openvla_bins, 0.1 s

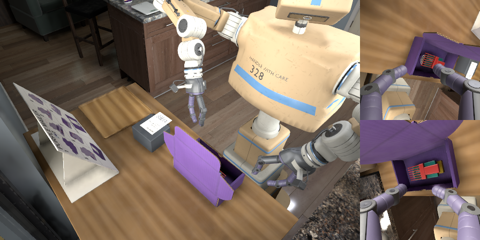R 62 1 872, 11 96 25, -34 -20 92, 38, tips 0 -28 146, 0 26 146. L 237 160 708, -49 49 72, -80 -59 -15, 40, tips 0 28 146, 0 -28 147. Base. Camera 830, 1 -71 -71

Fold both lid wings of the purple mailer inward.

121 125 126 124 96 121 81 128 128 128 128 128 128 119 127 127 114 142 150 81 128 128 128 128 128 128 128 128 128
